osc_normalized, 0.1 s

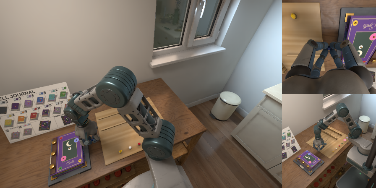R 449 280 103, -1 0 -100, 67 75 -1, 13, tips 0 -16 158, 16 0 158, 0 16 158, -16 0 158. Base. Camera 18 136 794, 69 -24 -69, -33 -94 0

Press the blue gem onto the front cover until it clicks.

[0.107, 0.096, -0.001, 0.004, 0.003, 0.000, 1.00, 0.000, 0.000, 0.000, 0.000, 0.000, 0.000, 0.000, 0.000, 0.000, 0.000, 0.000, 0.000, 0.000, 0.000, 0.000]
